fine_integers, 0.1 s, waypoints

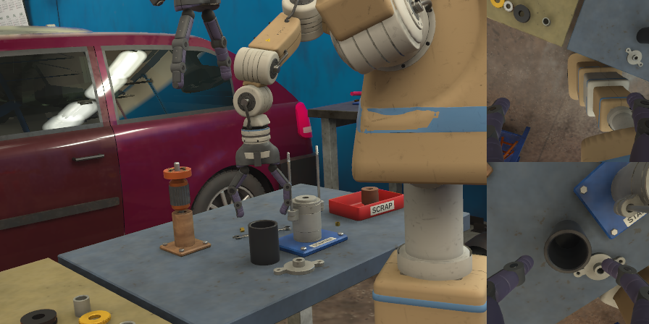R 372 -85 116, -1 0 -100, -91 -41 1, 76, tips 0 -47 146, 0 46 147. L 301 241 426, 0 0 -100, 0 -100 0, 126, tips 0 75 146, 0 -74 147. Base. Camera -159 1047 470, 44 -88 -19, -90 -43 -7
37198,-8486,11643,26349,-17010,-86,7631,0,-4679,14619,0,4613,14675,30095,24056,42606,-31410,5,11,12610,0,7456,14602,0,-7407,14654,0,0,0

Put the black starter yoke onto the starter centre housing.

37129,-8553,11247,26423,-17018,-79,7717,0,-4738,14617,0,4650,14675,30110,24029,42591,-31407,5,1,12610,0,7457,14601,0,-7406,14654,-3,-4,-4
